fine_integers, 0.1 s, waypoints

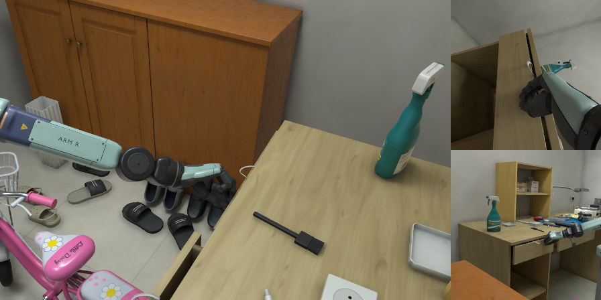R 577 -266 70, 0 -69 -72, 87 -35 34, 2, tips 15 38 124, 23 56 126, 6 54 124, -10 40 66, -22 39 59. Camera -26 -498 720, 73 30 -61, 42 -91 6
57706,-26633,6972,21017,12279,-4995,241,1492,3776,12414,2341,5612,12561,590,5422,12419,-997,4013,6583,-2155,3896,5947

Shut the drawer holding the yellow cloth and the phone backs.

57623,-27271,6972,21070,12228,-4996,1245,1478,3761,12416,2379,5605,12567,590,7422,13119,-1020,3994,6567,-2175,3901,5934
